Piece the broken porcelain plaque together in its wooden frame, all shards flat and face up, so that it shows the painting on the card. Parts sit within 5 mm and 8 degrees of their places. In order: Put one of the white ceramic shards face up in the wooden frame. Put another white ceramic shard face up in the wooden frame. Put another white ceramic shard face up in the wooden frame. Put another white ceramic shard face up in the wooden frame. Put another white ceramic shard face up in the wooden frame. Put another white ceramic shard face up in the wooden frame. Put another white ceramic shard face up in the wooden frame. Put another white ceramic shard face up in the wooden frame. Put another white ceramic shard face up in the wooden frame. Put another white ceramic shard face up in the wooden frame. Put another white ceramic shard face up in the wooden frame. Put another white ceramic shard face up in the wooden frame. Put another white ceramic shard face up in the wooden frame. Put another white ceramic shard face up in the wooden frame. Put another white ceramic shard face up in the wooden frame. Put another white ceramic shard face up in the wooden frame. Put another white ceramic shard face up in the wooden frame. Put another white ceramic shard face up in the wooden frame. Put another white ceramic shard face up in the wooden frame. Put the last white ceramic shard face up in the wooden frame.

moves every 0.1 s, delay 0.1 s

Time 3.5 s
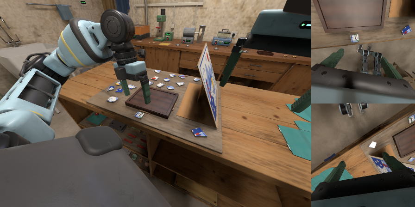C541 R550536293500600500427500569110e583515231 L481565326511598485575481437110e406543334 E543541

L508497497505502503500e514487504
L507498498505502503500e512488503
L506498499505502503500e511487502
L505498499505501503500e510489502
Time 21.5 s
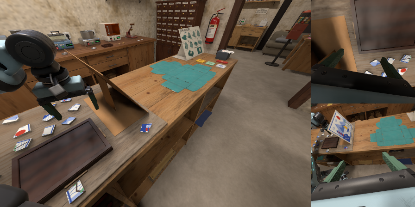C541 R599498314437564544558500582110e628517236 L428574316500600500411500454110e368538272 E510541

E503500
E521500
E551500
E580500
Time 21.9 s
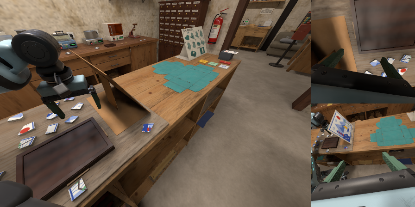C541 R603498310439564547561500579110e628517230 L431574319500600500409500458110e370538278 E512541

E595500
E589500
E562500
hold
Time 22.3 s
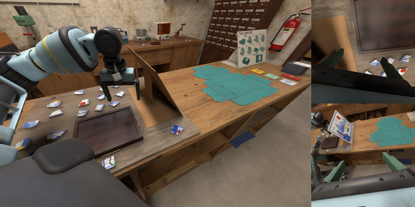C541 R626498266461564566586500551110e620517183 L469574337500600500400500494110e397538322 E534541

hold
hold
hold
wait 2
L499502511499491500460
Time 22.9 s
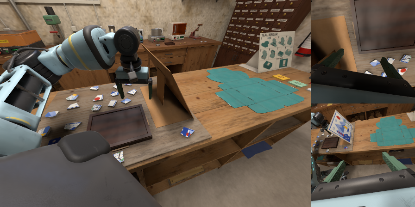C541 R628498257466564568589500545110e616517174 L478574339500600500400500502110e404538329 E538541

L499505524498480500460
L499508539495468499460
L499510549494460497472
L499511553494456496500e509503505
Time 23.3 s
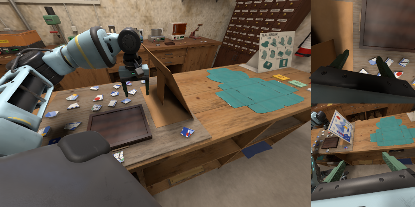C541 R628498257466564568589500545110e616517174 L477577351502600494406500467067e407540330 E538541

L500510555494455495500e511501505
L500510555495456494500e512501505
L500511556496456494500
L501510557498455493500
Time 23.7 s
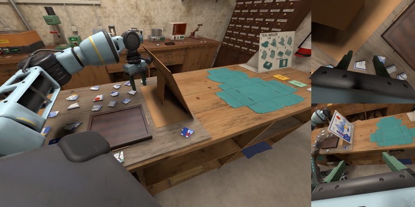C541 R628498257466564568589500545110e616517174 L477581375514598490446499416061e412541333 E538541

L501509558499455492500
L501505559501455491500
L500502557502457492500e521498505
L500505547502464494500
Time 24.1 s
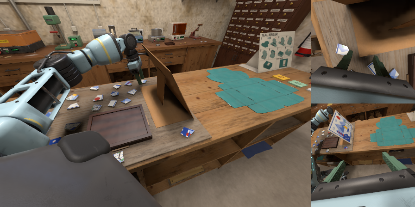C541 R628498257466564568589500545110e616517174 L477584396527596499501499400061e419542335 E538541

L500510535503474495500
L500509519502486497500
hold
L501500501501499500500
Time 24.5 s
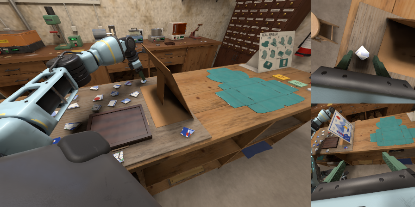C541 R628497257466564568589500545110e616517174 L476587411531594513540499408061e426543336 E538541

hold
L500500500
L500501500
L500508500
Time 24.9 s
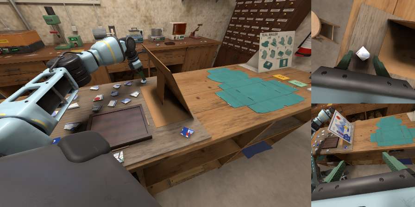C541 R628497257466564568589500545110e616517174 L477587412531594514541500409061e426543336 E538541

L500516500
L500518501
L500514501
L500508500
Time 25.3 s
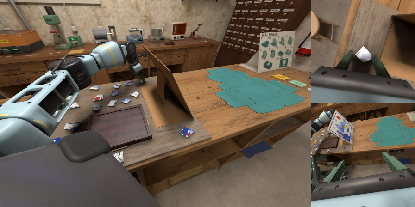C541 R628497257466564568589500545110e616517174 L477594412531594514541500409061e425546336 E538541

hold
hold
L500500500500499500460
L500500500500499500460
L500500500500500500460
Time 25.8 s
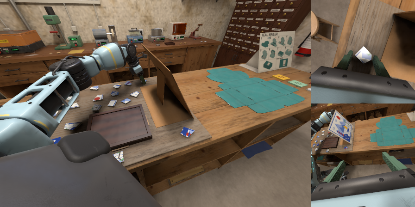C541 R628497257466564568589500545110e616517174 L477594412531594514541500409054e425546336 E538541

L500500500500500500490
L501500500500500500490
L500500500500500500490
L500500500
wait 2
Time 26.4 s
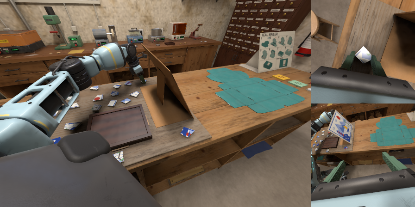C541 R628497257466564568589500545110e616517174 L477594412531594514542500409047e425546336 E538541

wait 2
L500488500500500501500
L500477498500501501500
L500474488500505501500
L500480475500509500500
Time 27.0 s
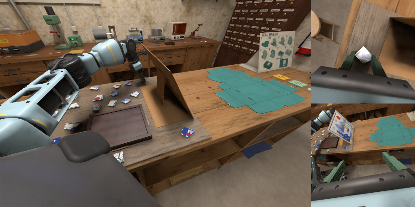C541 R628497257466564568589500545110e616517174 L477588411530594514540500408047e425544336 E538541

L501488460500514500500e466495492
L501496449499518500500
L502500443499521499500
L502501442499522499500
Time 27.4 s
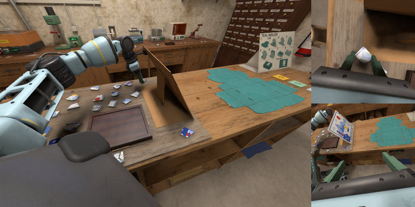C541 R628498257466564568589500545110e617517174 L477584393532594507519501402047e412543333 E538541

L501501442499521500500
L501500442498521500500
L501500442498522500500
L501500442499522500500
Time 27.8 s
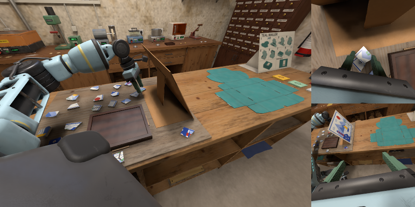C541 R628498257466564568589500545110e617517174 L478584368533594496488501401047e400545327 E538541

L501500442499521500500
L501500442499521500500e486498492
L501500442499521500500e489497493
L500501445499521500500
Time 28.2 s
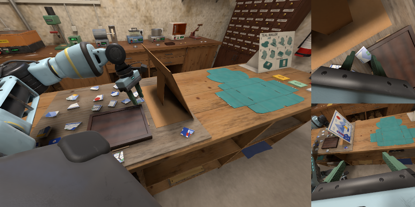C541 R628498257466564568589500545110e617517174 L478584344531594487458501409047e393545323 E538541

L500503454498517500500
L500504467498512500500
L500503482499507500500
hold
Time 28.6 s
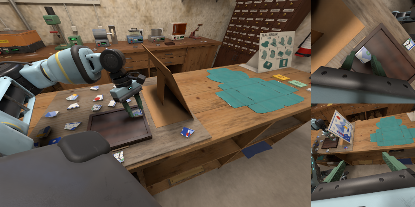C541 R628498257466564568589500545110e616517174 L478585326527594479439500421047e390545321 E538541

hold
hold
L500502500
L500505500
L500508500
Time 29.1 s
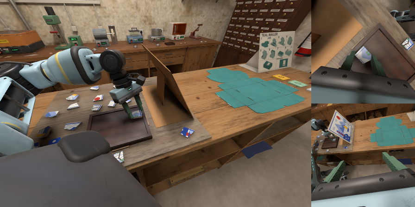C541 R628498257466564568589500545110e616517174 L478586326527594479438500421047e390545321 E538541

L501509500
L501506501
L501503501
hold
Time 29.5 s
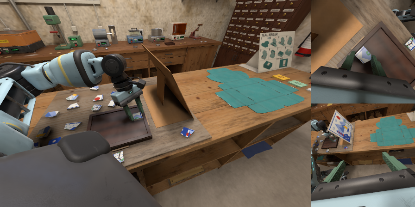C541 R628498257466564568589500545110e616517174 L478589326527594479438500421047e390546321 E538541

hold
hold
L500500500500500499510
L500500500500500499506
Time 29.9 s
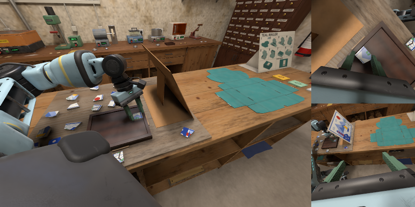C541 R628498257466564568589500545110e616517174 L479589326527594479438500421048e390546321 E538541

L500500500500500500500
hold
L500496500
L500488500501500501500
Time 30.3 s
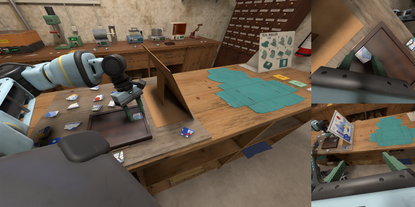C541 R628498257466564568589500545110e616517174 L479589326527594479438500421053e390546321 E538541

L498485506501501502500
L494489516502502502500
L489494530503503503500
L484498543503505504500
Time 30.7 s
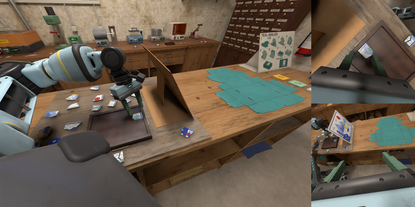C541 R628498257466564568589500545110e616517174 L477584331524595481436501423053e391545322 E538541

L482501550504506505500
L481501551504506505500e509496507
L481500551505506505500
L481500552505506505500
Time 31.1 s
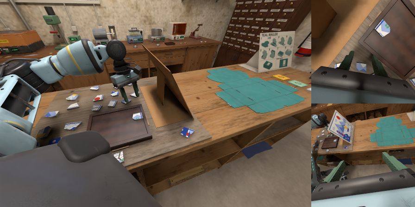C541 R628498257466564568589500545110e616517174 L469584352517597484430500429053e394544324 E538541

L481501552505506505500
L481501553506506505500
L481501553506506505500
L482500553506506505500e523494511
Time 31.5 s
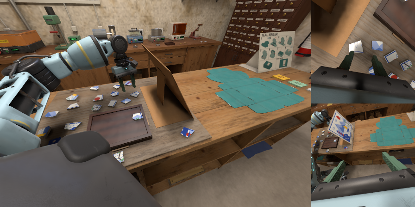C541 R628498257466564568589500545110e616517174 L460584377508599490423500436053e403543329 E538541

L482500552506506505500e525492511
L482500553506506504500
L483503547505505504500
L487508537504504503500
